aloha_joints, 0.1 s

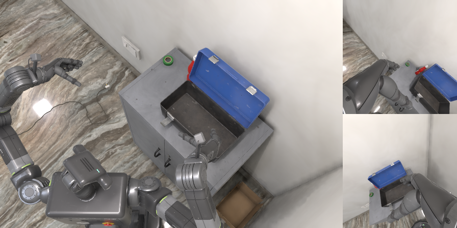R joints 56 137 14 102 -56 102 -68, 168 -394 542, 73 34 -59, 19 -94 -30, 96, tips 15 -12 123, 21 106 124, 4 106 125, -13 107 122, -28 104 102. L joints 110 35 -47 96 92 -90 103, 431 55 482, 0 -83 -56, -96 -16 24, 96, tips 15 12 123, 21 -106 124, 4 -106 125, -13 -107 122, -28 -104 102. Torso joints 294. Camera -178 -299 1465, 41 -1 -91, 1 -100 1
[1.926, 0.607, -0.826, 1.675, 1.598, -1.577, 1.803, 1.00, 0.015, 0.012, 0.123, 0.021, -0.106, 0.124, 0.004, -0.106, 0.125, -0.013, -0.107, 0.122, -0.028, -0.104, 0.102, 0.970, 2.395, 0.243, 1.783, -0.973, 1.773, -1.185, 1.00, 0.015, -0.012, 0.123, 0.021, 0.106, 0.124, 0.004, 0.106, 0.125, -0.013, 0.107, 0.122, -0.028, 0.104, 0.102, 0.294]

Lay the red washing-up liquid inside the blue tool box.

[1.924, 0.609, -0.827, 1.678, 1.596, -1.575, 1.802, 1.00, 0.015, 0.012, 0.123, 0.021, -0.106, 0.124, 0.004, -0.106, 0.125, -0.013, -0.107, 0.122, -0.028, -0.104, 0.102, 0.973, 2.393, 0.242, 1.786, -0.973, 1.772, -1.183, 1.00, 0.015, -0.012, 0.123, 0.021, 0.106, 0.124, 0.004, 0.106, 0.125, -0.013, 0.107, 0.122, -0.028, 0.104, 0.102, 0.294]
